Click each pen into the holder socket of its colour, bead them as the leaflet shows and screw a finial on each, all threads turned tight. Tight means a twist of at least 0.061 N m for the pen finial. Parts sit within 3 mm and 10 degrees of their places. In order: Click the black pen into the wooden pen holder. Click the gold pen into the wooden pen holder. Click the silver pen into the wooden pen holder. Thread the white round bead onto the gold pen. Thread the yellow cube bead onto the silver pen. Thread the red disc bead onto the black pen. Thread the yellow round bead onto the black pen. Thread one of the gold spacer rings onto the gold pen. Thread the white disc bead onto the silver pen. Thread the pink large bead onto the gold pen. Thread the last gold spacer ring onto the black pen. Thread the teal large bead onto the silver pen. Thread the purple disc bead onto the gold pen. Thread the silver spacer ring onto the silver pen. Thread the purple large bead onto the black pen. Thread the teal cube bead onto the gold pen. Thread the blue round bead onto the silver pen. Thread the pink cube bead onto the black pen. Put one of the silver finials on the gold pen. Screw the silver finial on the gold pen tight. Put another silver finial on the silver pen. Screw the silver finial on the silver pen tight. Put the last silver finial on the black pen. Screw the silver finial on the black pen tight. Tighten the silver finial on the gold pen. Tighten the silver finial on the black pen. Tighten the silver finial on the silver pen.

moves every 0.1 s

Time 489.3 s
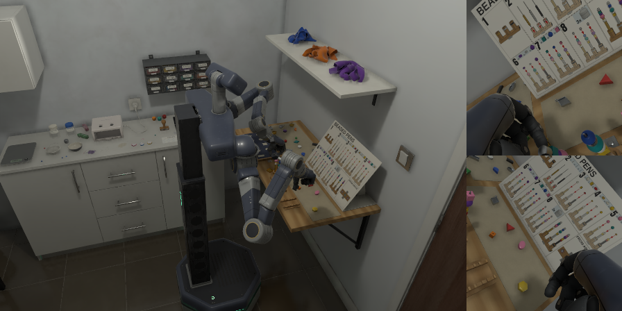C535 R573752549500600500569500573013t517527606i518566608m506543574r490540566l479539559e524756487 L555765628500600500410500457001t518465606i519443608m506456564r490459557l479459552e541702692

Lm500499498r499499499
hold
hold
Lr500499499
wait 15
L499500501500501500500
L499500501500502500500
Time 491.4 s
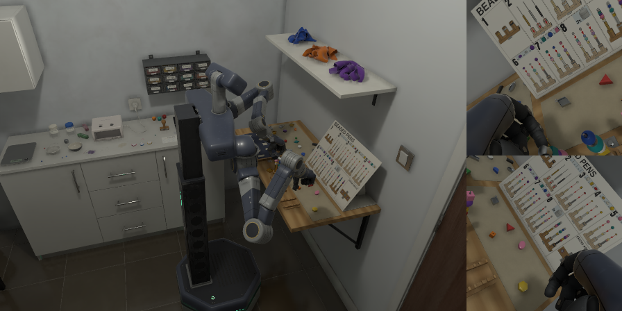C535 R573752549500600500569500573013t517527606i518566608m506543574r490540566l479539559e524756487 L555765628500600500410500457001t518465606i519443608m506455563r490458556l478459551e540702692

L499500500500503500500
L499500500500504500500
L499500500499504500500
L499500500499504500500
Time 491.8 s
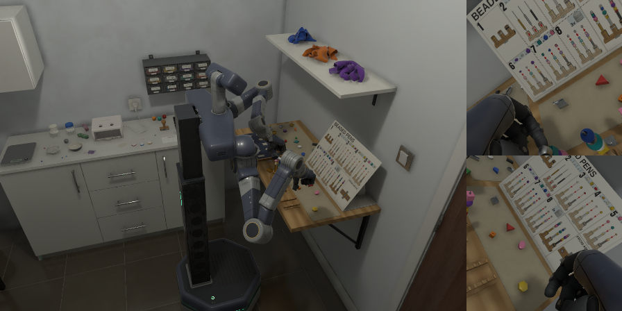C535 R573752549500600500569500573013t517527606i518566608m506543574r490540566l479539559e524756487 L555765628500600500407500462001t519465606i519443608m506455563r490458556l478459551e539702694

L499500500500504500500
L499500500500504500500
L499500500500504500500
L499500500500504500500
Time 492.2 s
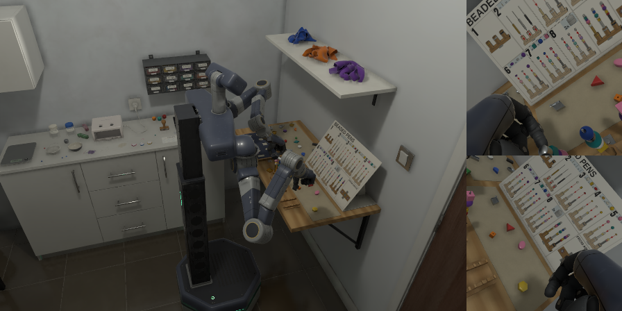C535 R573752549500600500569500573013t517527606i518566608m506543574r490540566l479539559e524756487 L556765628500600500405500468001t519465606i519444608m506455563r490458556l478459551e538702696

L499500500500504500500
L499500500500503500500
L499500500500503500500
L499500500500504501500
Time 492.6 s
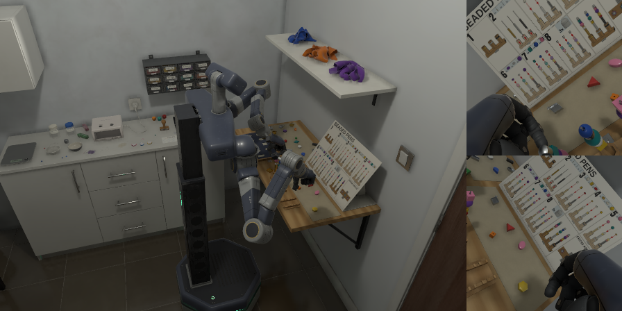C535 R573752549500600500569500573013t517527606i518566608m506543574r490540566l479539559e524756487 L556765628501600500404501473001t519465606i519444608m506455563r490458556l478459551e537703697

L499500500500504501500
L499500500500503500500
L498500500500502500500
L498500500500502500500
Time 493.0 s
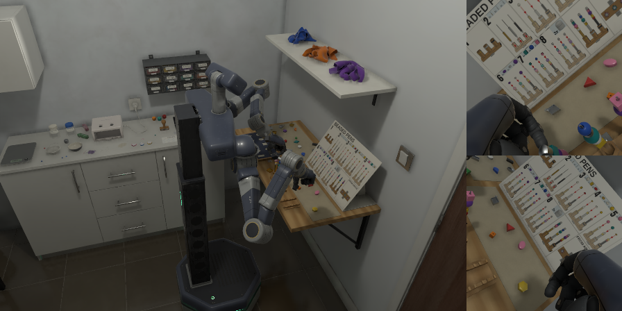C535 R573752549500600500569500573013t517527606i518566608m506543574r490540566l479539559e524756487 L556765628500600500403500477001t519465606i519444608m506455563r490458556l478459551e536703699

hold
L499500500500502500500
hold
L499500500499501500500
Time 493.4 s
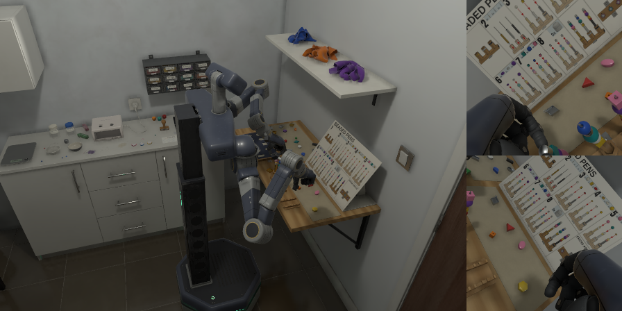C535 R573752549500600500569500573013t517527606i518566608m506543574r490540566l479539559e524756487 L556765628500600500402500480001t520465606i519444608m506455563r490458556l478459551e535703699

L499500500499501500500
L499500500500501500500
L499500500500502500500
hold
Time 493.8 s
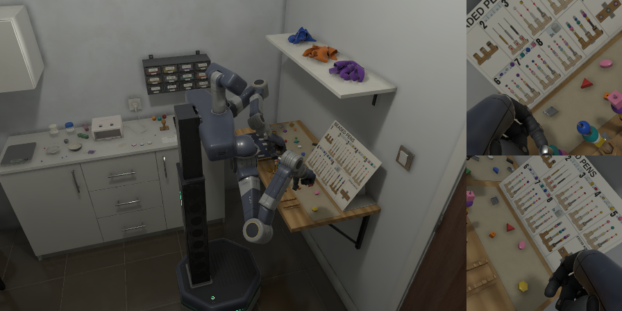C535 R573752549500600500569500573013t517527606i518566608m506543574r490540566l479539559e524756487 L556765628500600500402500482001t520465606i519444608m506455563r490458556l478459551e534703701

L499500500500501500500
L499500500500501500500
L499500500500501500500
L499500500500502500500t499484490
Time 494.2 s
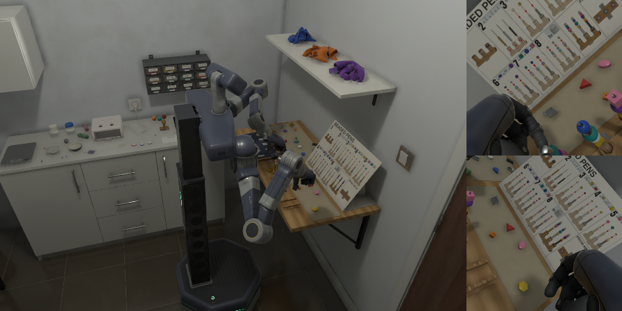C535 R573752549500600500569500573013t517527606i518566608m506543574r490540566l479539559e524756487 L556765628500600500401500483001t520465606i519444608m506455563r490458556l478459551e534704701

hold
L498500500500501500500
L498500500500501500500
L499500500500502500500
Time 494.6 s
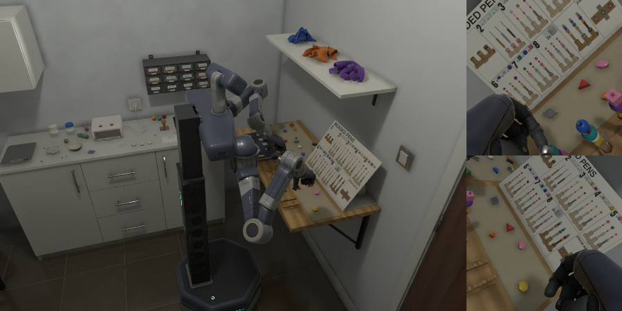C535 R573752549500600500569500573013t517527606i518566608m506543574r490540566l479539559e524756487 L556765628500600500401500485001t519465606i519444608m506455563r490458556l478459551e533704702

L499500500500503500500
L499500500500504500500
L499500500500504500500
L499500500500504501500
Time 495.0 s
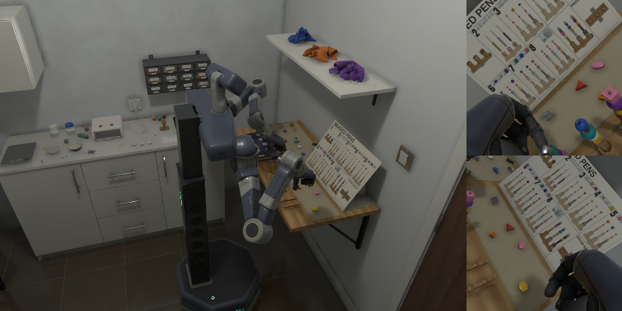C535 R573752549500600500569500573013t517527606i518566608m506543574r490540566l479539559e524756487 L556765628500600500401500490001t519465606i519444608m506455563r490458556l478459551e532704703

L498500500500504501500t499487492i503515490m500500499
L498500500500503500500t499485491i503517489
hold
Lt499487492i503515490r500499499
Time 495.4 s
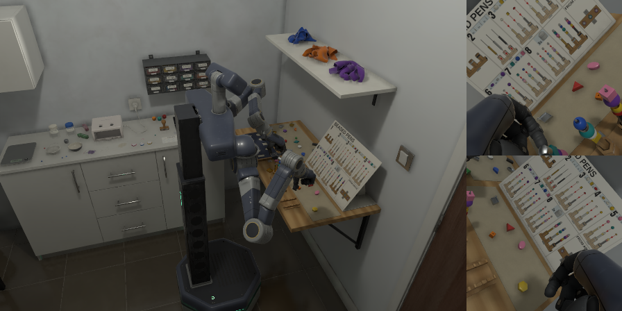C535 R573752549500600500569500573013t517527606i518566608m506543574r490540566l479539559e524756487 L556765628500600500400500494001t519465606i519444608m506455562r490458556l478459551e531704704

Lt499489494i503513492l500499499
Lt499487493i503515491
Lt500493497i502508496
Lt501500500i501500500r500501500l500501501
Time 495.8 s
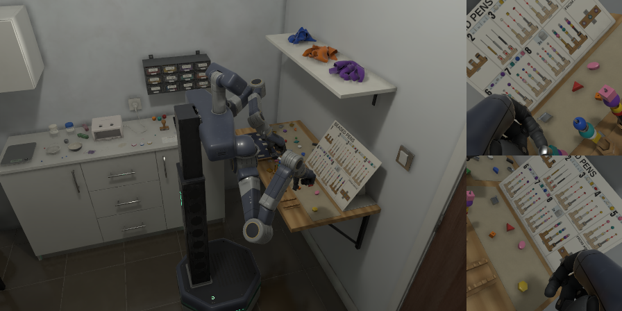C535 R573752549500600500569500573013t517527606i518566608m506543574r490540566l479539559e524756487 L556765628500600500400500494001t518465606i519443608m506455562r490457555l478458550e531704704

Lt501502500i501499500
L499500500t500503500i499497500
Lt500504500i499496500
Lt499506499i499491499m500501503r500501502l501500501
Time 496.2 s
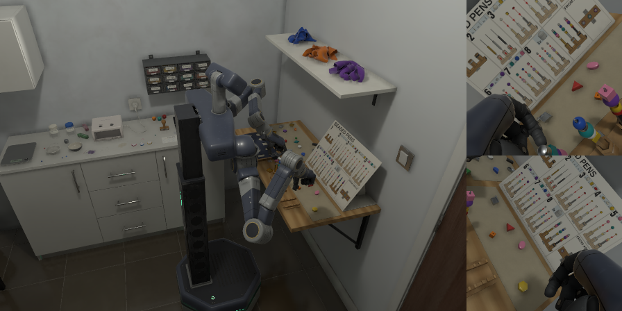C535 R573752549500600500569500573013t517527606i518566608m506543574r490540566l479539559e524756487 L556765628500600500400500494007t519469606i518440609m506455562r490458556l478459551e531704704

Lt499508501i499490499m500501506r500501506l500500503
Lt499505501m500500507r500501505l501501503
Lt499502501m500500506l501502506
Lt499500500m500500506r500502503
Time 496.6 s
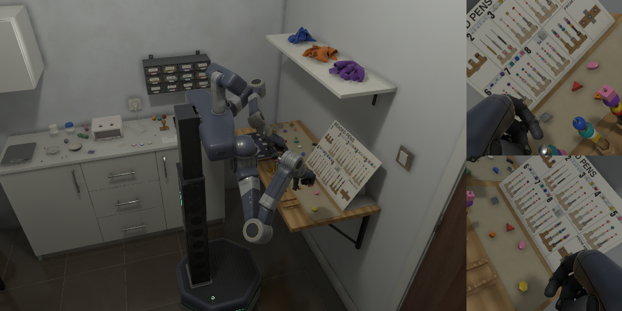C535 R573752549500600500569500573013t517527606i518566608m506543574r490540566l479539559e524756487 L556765628500600500400500494017t517475607i517431608m506456570r490459561l479460556e531704704

Lr500502503l500500503
Lm500500503r500501503l500500502
hold
Lr500499502
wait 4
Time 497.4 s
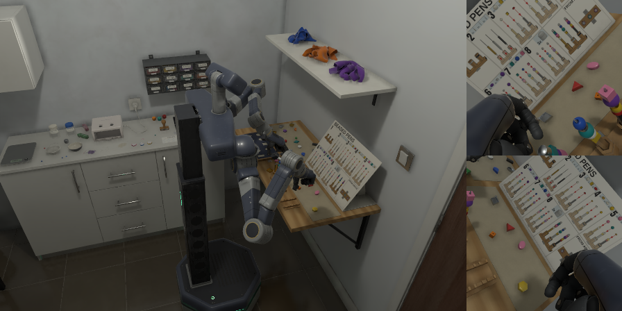C535 R573752549500600500569500573013t517527606i518566608m506543574r490540566l479539559e524756487 L556765628500600500400500494017t517475607i517430608m506456574r490460566l479461559e531704704

hold
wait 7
L498499501500494500500
L498499501500487500500
L499500500500484500500
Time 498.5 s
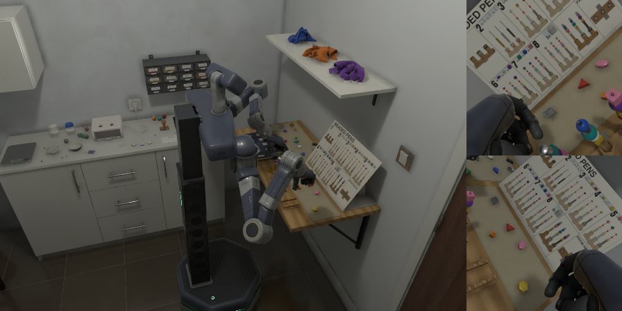C535 R573752549500600500569500573013t517527606i518566608m506543574r490540566l479539559e524756487 L555765628500600500402500482017t517475607i517430608m506456574r490460566l479461559e533704702

L499500500500483500500
L498500500500484500500e513494481
L498500500500484500500e511488480
L499499500501484499500e510484480
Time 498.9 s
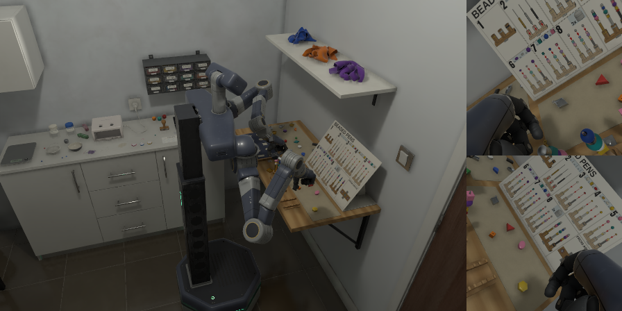C535 R573752549500600500569500573013t517527606i518566608m506543574r490540566l479539559e524756487 L555765628500600500409500458017t517475607i517430608m506456574r490460566l479461559e539702693

L498499501501484500500e508488481
L498499500500484500500e506487483
L498499500500484500500e505486483
L498499500500484500500
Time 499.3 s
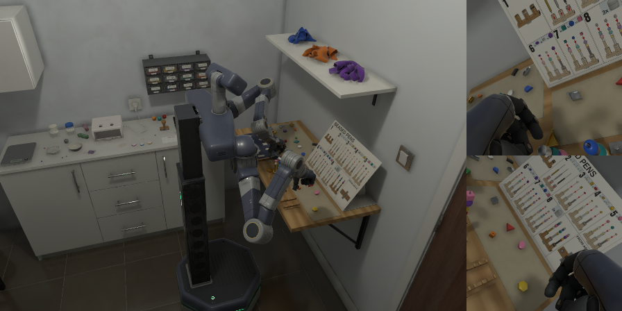C535 R573752549500600500569500573013t517527606i518566608m506543574r490540566l479539559e524756487 L555765627500600500423500437017t517475607i517430608m506456574r490460566l479461559e542696685

L498500501500485500500
L499500501500491500500e503499493
hold
hold
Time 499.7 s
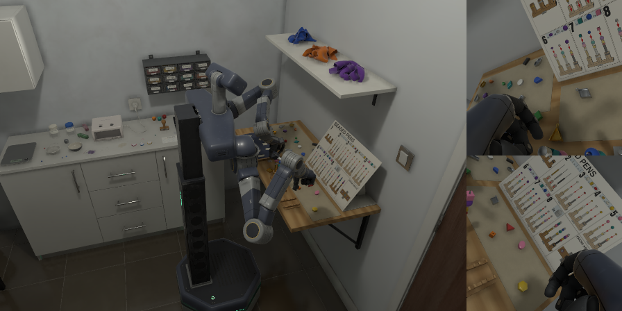C535 R573752549500600500569500573013t517527606i518566608m506543574r490540566l479539559e524756487 L555765628500600500430500428017t517475607i517430608m506456574r490460566l479461559e544695682

hold
Lt501495500i500505500
hold
Li500505500
Li501505500
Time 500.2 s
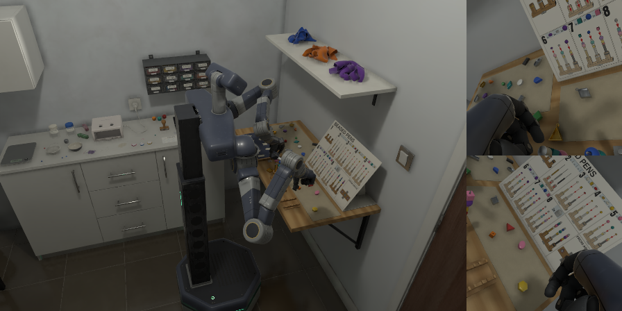C535 R573752549500600500569500573013t517527606i518566608m506543574r490540566l479539559e524756487 L555765628500600500430500429010t518471607i518435608m506456574r490460566l479461559e544695682

Li501505500
Lt500499500i501505500
Lt500497500i500505500
Lt500496500i500505500
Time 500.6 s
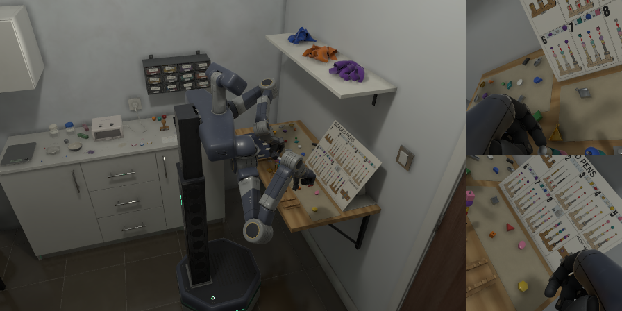C535 R573752549500600500569500573013t517527606i518566608m506543574r490540566l479539559e524756487 L555765628500600500430500429005t518468607i518441608m506456574r490460566l479461559e544695682

Lt500496500i500505500
Lt500496500i500501500
Lt500495497i501506497m500500499r500500499
Lt501489493i502512492m500500497r500500497l500500498
Lt502484489i504517488l501500497
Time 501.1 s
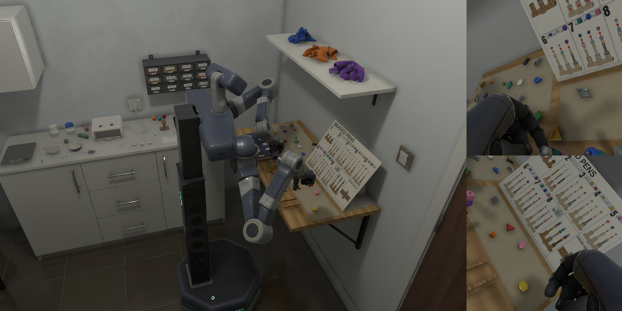C535 R573752549500600500569500573013t517527606i518566608m506543574r490540566l479539559e524756487 L555765628500600500430500429001t518466606i521444608m506456572r490460564l478461558e544695682

Li503516489m500500497r500500497
Lt502483490i501517489m500500497r500500497l501499498
Lm500500497r500500497l501500498
Lm500500497r500500497l500500498
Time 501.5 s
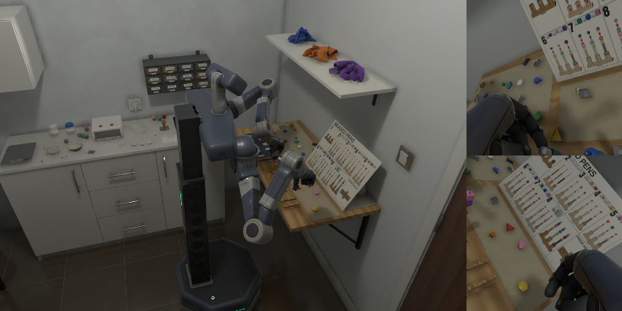C535 R573752549500600500569500573013t517527606i518566608m506543574r490540566l479539559e524756487 L555765627500600500430500429001t517465606i519444608m506456568r491460560l479460555e544695682

L498500501m500500497r500500497l500500498
hold
Lm500500497r499499498l500499498
hold
hold
Lm500499498r500499499l500499499
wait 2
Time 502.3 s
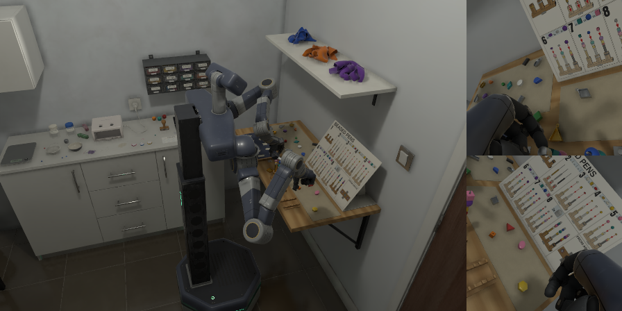C535 R573752549500600500569500573013t517527606i518566608m506543574r490540566l479539559e524756487 L555765628500600500430500429001t517465606i519444608m506455563r490459557l478459552e544695682

Lr500498499
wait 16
L499500500499502500500
L499500501500504500500
L499500501500504500500
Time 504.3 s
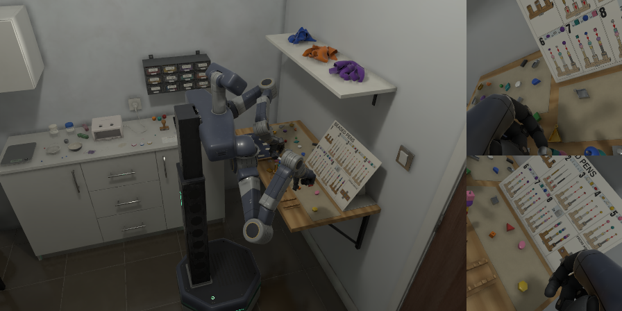C535 R573752549500600500569500573013t517527606i518566608m506543574r490540566l479539559e524756487 L555765628500600500428500431001t517466606i519444608m506455563r490457556l478458551e544695683

L499500501500503500500
L499500500500503500500
L499500500500504500500
L499500501499504500500
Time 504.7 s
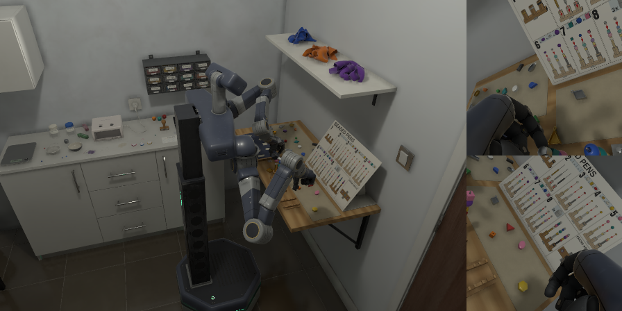C535 R573752549500600500569500573013t517527606i518566608m506543574r490540566l479539559e524756487 L555765628500600501424501435001t517466606i519444608m506455563r490457556l478458551e543695684

L499500501499504500500
L499500501500504500500
L499500500500504500500
L499500500500504500500
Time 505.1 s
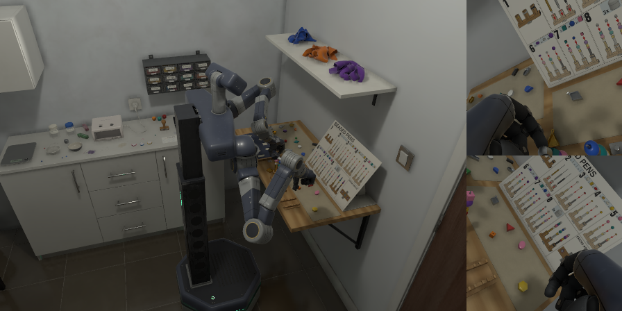C535 R573752549500600500569500573013t517527606i518566608m506543574r490540566l479539559e524756487 L555765628500600500420500440001t518466606i519444608m506455563r490457556l478458551e542695685

L499500501500504500500
L499500501500504500500
L499500500500503500500
L499500500500503500500
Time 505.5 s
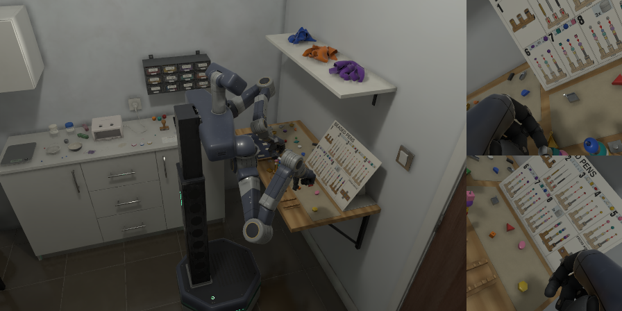C535 R573752549500600500569500573013t517527606i518566608m506543574r490540566l479539559e524756487 L555765628500600500417500444001t518466606i519444608m506455563r490457556l478458551e541695687

hold
L499500500499502500500
hold
L499500500500500500500
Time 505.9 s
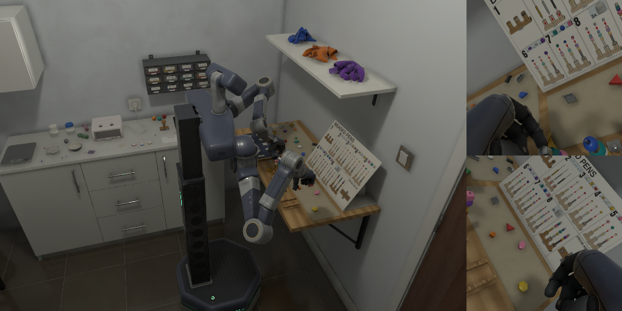C535 R573752549500600500569500573013t517527606i518566608m506543574r490540566l479539559e524756487 L555765628500600500416500446001t519466606i519444608m506455563r490457556l478458551e541695688

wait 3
Lt500483490l500500499
Lt500486492i503514491
Lt500494497i501506497l501500500
Lt500501500i500499500l500500501
Lt500502500i500498500
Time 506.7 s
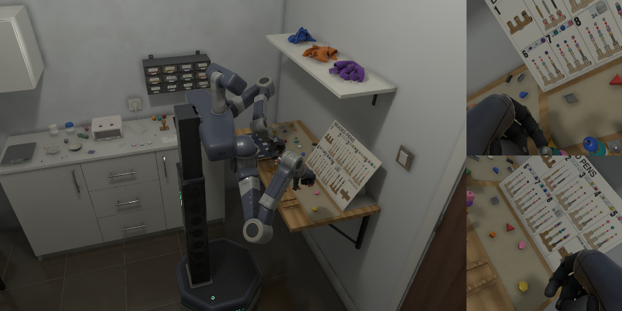C535 R573752549500600500569500573013t517527606i518566608m506543574r490540566l479539559e524756487 L555765628500600500416500446002t519466606i518443608m506455563r490457556l478458551e541695687

Lt500504502i500497500
Lt500505501i500496500
Lt499510499i499488499m500501505r500500503l500500501
Lt499506499i499490500m500502507r500501504l501502505
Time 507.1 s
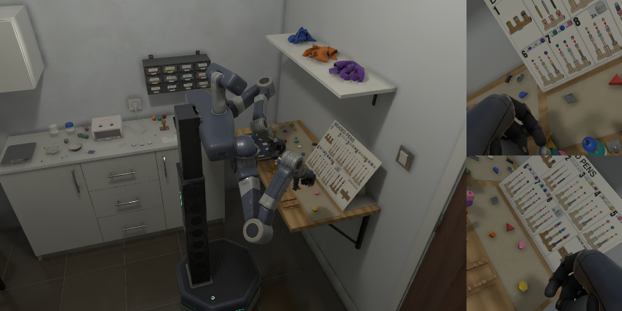C535 R573752549500600500569500573013t517527606i518566608m506543574r490540566l479539559e524756487 L556765627500600500416500446011t518472607i518437608m506455563r490457556l478458552e541695687

Lm500501508r500504505l501501503
Li499498500m500500506r500502506l501503504
Lm500500505r500500504l501501503
Lm500500503r500499503l501501503
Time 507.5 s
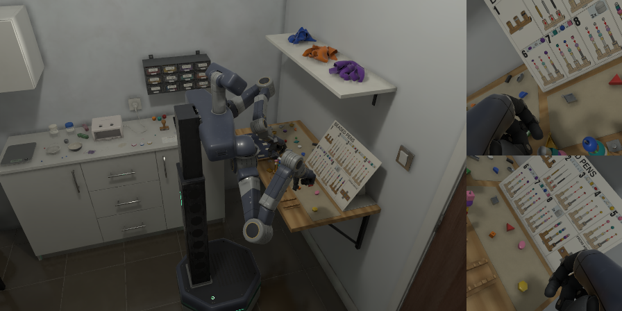C535 R573752549500600500569500573013t517527606i518566608m506543574r490540566l479539559e524756487 L555765627500600500416500446017t518476607i517431608m506457572r490460563l479461557e541695687

Lr500500502
Ll500500502
Lr500501501
Lr500500501
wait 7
L498499501500498500500
